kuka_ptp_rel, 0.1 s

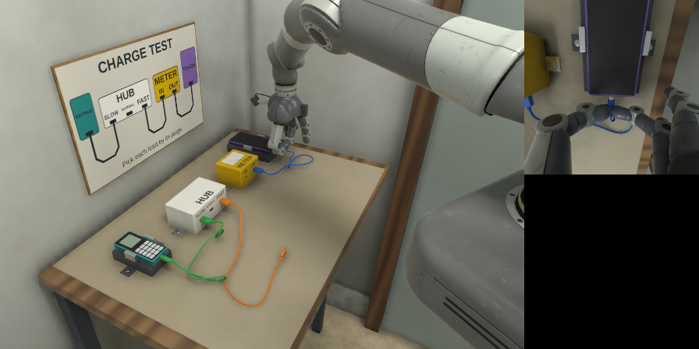R joints -11 76 -39 55 24 71 15, 781 -81 31, 1 -2 -100, 52 -86 2, 2, tips 0 -14 158, 30 96 176, 0 11 160, -30 94 176. Torso joints 849. Base. Camera -57 481 591, 73 -42 -54, -51 -86 0

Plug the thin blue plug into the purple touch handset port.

PTP_REL {A1 0.19, A2 0.32, A3 -0.03, A4 -0.78, A5 -0.19, A6 0.40, A7 0.17}
GRIP(0.0)
